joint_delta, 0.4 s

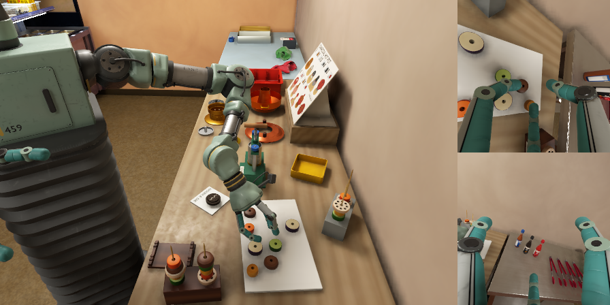R joints 46 20 -23 136 70 -83 140, 500 -5 506, 63 77 -7, 76 -63 -14, 142, tips 0 -82 147, 71 41 147, -71 41 147. L joints 34 76 -67 119 35 -71 -78, 460 469 126, 62 27 -74, 72 18 67, 48, tips 0 32 147, 27 -16 146, -27 -16 147. Torso joints 479. Base. Camera 886 129 764, -73 38 -57, 48 88 -2

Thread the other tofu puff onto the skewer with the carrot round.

R499499500500499500500500 L473406459459381524512501t500500500i500500500m500500500 B500500500
